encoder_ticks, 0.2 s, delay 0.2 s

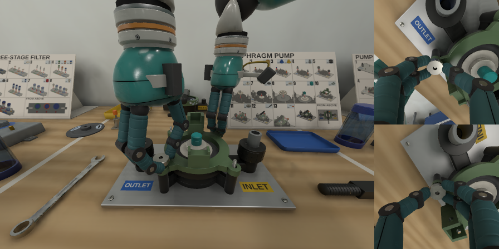R joints 101 45 -89 94 -82 75 93, 477 -79 85, 1 1 -100, -90 44 0, 15, tips 0 -17 145, 12 15 146, -12 15 146. L joints 103 44 -89 115 -85 74 50, 360 40 85, -1 -1 -100, 76 -65 0, 16, tips 0 16 145, 12 -18 146, -12 -15 146. Torso joints 478. Base. Head 0 25. Camera 201 0 215, 91 0 -42, 0 -100 0
3200,2564,1030,3112,1121,2900,3112,15,0,-17,145,12,15,146,-12,15,146,3221,2551,1039,3359,1082,2887,2621,16,0,16,145,12,-18,146,-12,-15,146,478,0,0,2048,2048,2333

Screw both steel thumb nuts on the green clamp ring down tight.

3202,2566,1028,3114,1122,2899,3153,22,0,-21,145,12,19,146,-12,19,146,3217,2554,1043,3358,1082,2888,2575,23,0,21,145,12,-22,147,-12,-20,146,478,0,0,2048,2049,2333
